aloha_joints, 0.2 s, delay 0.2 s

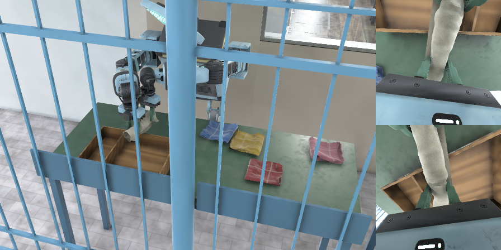R joints 127 4 -79 36 86 -102 -137, 672 -111 120, -3 1 -100, 19 98 0, 35. L joints 135 -6 -95 62 101 -88 56, 558 -88 118, 9 -3 -100, -19 -98 1, 36. Torso joints 344. Base. Camera 2002 533 1170, -79 -23 -58, -28 96 0
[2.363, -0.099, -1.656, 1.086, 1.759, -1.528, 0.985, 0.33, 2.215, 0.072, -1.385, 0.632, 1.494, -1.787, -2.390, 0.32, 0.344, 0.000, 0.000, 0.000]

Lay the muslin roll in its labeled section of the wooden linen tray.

[2.363, -0.094, -1.656, 1.093, 1.756, -1.523, 0.990, 0.25, 2.215, 0.072, -1.385, 0.633, 1.497, -1.793, -2.392, 0.23, 0.344, 0.001, -0.005, 0.004]
